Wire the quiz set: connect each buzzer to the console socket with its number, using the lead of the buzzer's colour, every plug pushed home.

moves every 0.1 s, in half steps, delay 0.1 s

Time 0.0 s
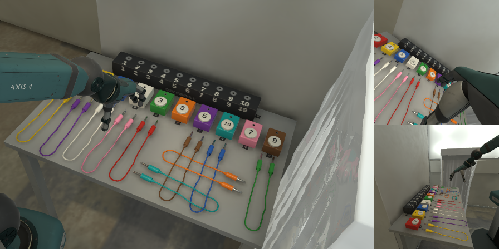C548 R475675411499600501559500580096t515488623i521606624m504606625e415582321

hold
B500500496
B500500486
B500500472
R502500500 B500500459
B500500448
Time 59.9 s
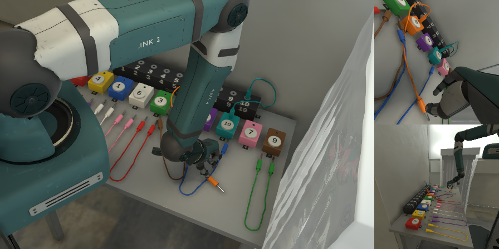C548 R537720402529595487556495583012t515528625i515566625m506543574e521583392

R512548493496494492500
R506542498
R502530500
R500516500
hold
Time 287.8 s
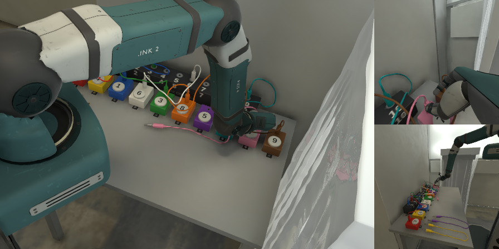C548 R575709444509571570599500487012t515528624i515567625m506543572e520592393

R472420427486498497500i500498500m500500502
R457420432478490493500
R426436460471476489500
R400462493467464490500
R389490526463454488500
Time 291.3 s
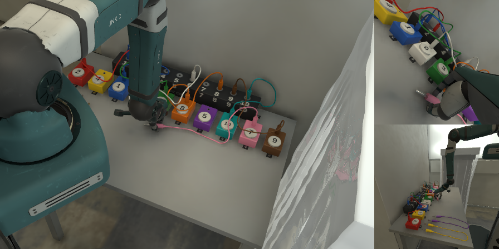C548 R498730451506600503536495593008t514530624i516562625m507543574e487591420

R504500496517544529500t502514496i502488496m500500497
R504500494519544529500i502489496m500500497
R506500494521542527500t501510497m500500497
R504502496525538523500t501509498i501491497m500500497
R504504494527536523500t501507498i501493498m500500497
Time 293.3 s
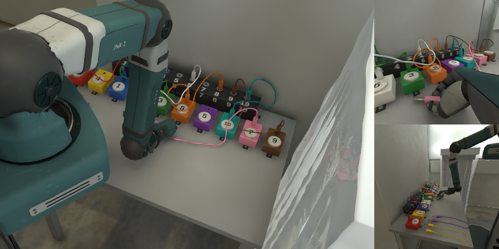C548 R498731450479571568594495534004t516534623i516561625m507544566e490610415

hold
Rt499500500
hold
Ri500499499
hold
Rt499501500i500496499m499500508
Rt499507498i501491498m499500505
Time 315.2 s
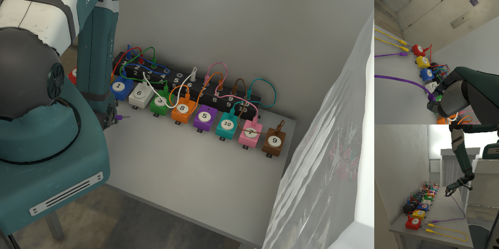C548 R469705434525593526494474596003t514534624i517558625m507545563e468581426

R601496445510572540500
R601498445512572537500
R599498445514572537500
R602494453518572535500
R604490465520568533500
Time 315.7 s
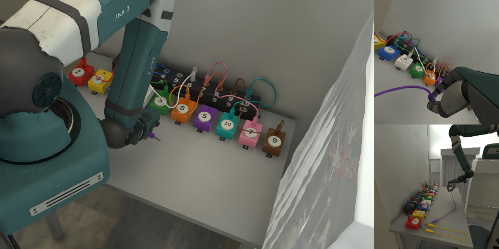C548 R493704420505597526562477575003t514534624i516558625m507545563e497581415

R604484493520560533500
R597478523522552531500
R583474554522542531500
R572470576522534531500
R564468587521530529500
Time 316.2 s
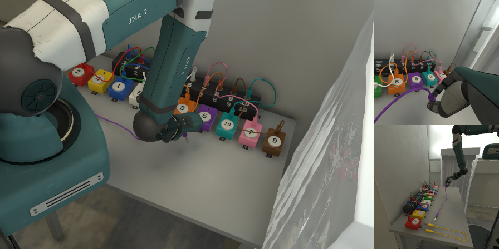C548 R518699424493589545595493530003t514534624i516558625m507545563e509570403

R563468593519528529500
R561470599519526527500
R557478601517524525500
R551502600515522523500
R545530590513518519500
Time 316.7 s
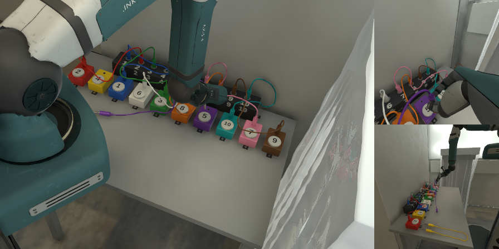C548 R533692451484576563599516505003t514534624i516558625m507545563e505562404

R529558559509512512500
R515574527504506506500
R506568508
R502554498
R502530496
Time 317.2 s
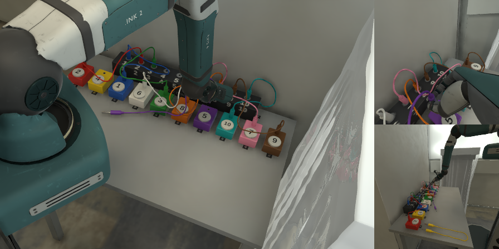C548 R540705466483570570596527497003t514534624i516558625m507545563e505579409

R502510496t502512497i502486495
Rt502507498i501491497
Rt501505499i500492498
hold
hold
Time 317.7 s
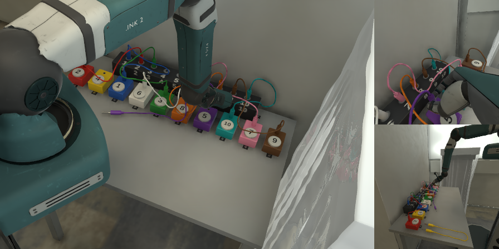C548 R540709465483570570596527497004t514533624i516559626m507545563e506582409

hold
R498506500504500498500
R498510500506500496500
R498512500
R500512500502500498500
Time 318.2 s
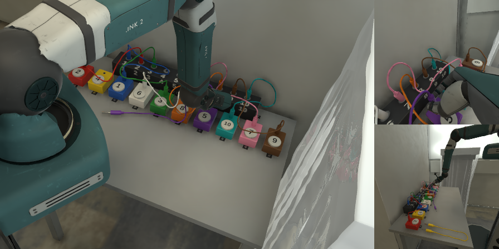C548 R540710465484568571597525498005t514532624i516558626m507545563e506584409

R500512500
R500512500
R500508500
hold
hold
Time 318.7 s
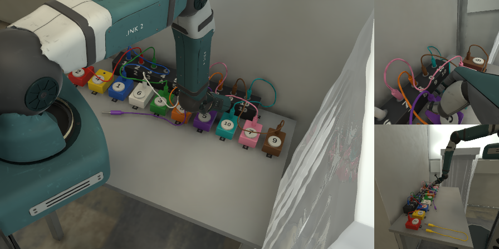C548 R540713465484568572597524498005t514532624i516558626m507545563e505588409

R500502498500502502500t501509498i502491497
R502504498502504504500t501511497i502489496
R502508498
R500510498t501512497i502488496
R500512498
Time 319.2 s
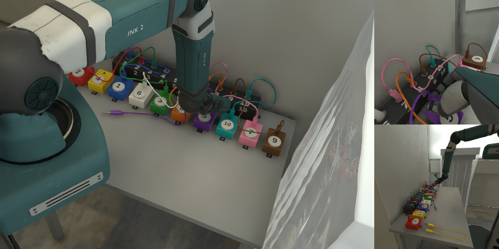C548 R540714465485567573597526496004t514533624i516558626m507545563e506589409

R500514498t501515496i502486495
R500512500t502518494i502484494
Rt503520493i502482493
Rt503523492i503480491
Rt504524491i504477490
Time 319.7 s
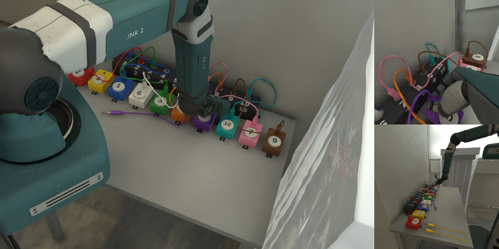C548 R540716465485567573597526496003t513533624i516557625m507545563e506591409

Rt503519493i503482492
Rt501507498i500494498
Rt500499500i500502500
Rt500497500i499504500
Rt500496500i499504500
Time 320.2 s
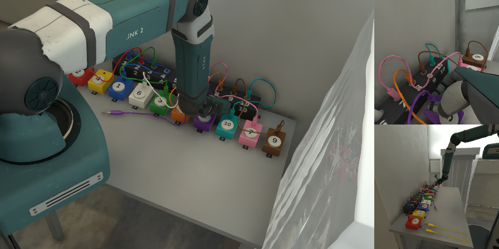C548 R540716465485567573597526496005t512532624i516558625m507545563e506591409

hold
R500498500t501499500i500503500m500500501
Rt502501500m500498504
R500498500500498498500m500499507
R500492500499492490500m500499505
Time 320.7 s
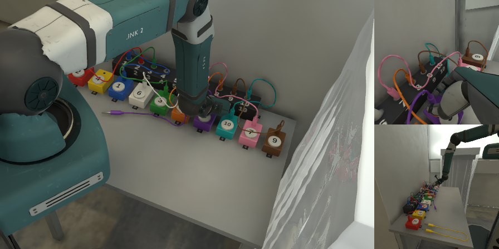C548 R540716465485567573597526496010t513529624i516562625m507544564e506591409

R498484500499488482500t501501500
R498480500501486478500m500500502
R498480502501486478500
R496480502499486478500m500500502
R496482502499486478500m500500502
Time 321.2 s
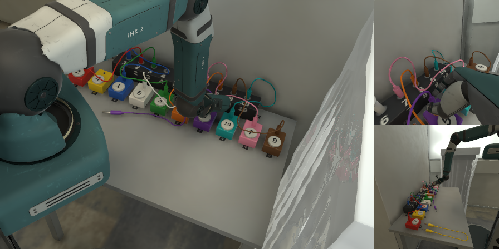C548 R540713465488569571599511506008t514530624i516563625m507543570e506589409

R496490502499492486500m500500502
Rm499500502
Rm499500502
R500500500502500500500
R500498500
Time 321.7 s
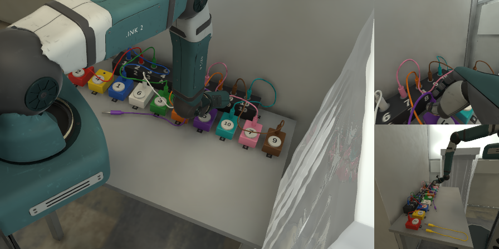C548 R539710465490571570599501513008t514530624i516563625m506543573e505589409

Rm500501501
hold
hold
Rt501505500i500495500
hold
Rt500505500i500495500
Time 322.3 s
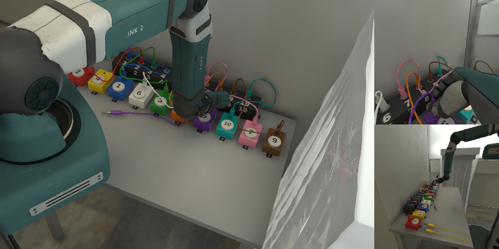C548 R539710465491571570599500513008t515531624i516563625m506544574e505589409

Rt500505500i500495500
Rt500504500i501495500
Rt500505500i501495500
Rt500501499i500498499
Rt501507498i501492498m500500499
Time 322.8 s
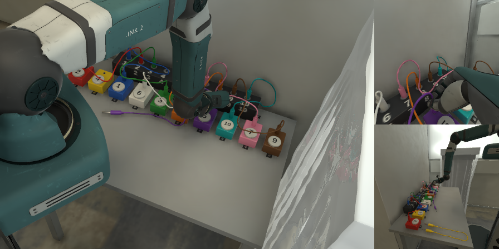C548 R539710465491571570599500513000t515537625i516556626m506544574e505589409

Rt501513496i502487496m500500497
Rt502515495i503485494
Rt501515495m500500497
Ri502486494m500500497
R500504500m500500497
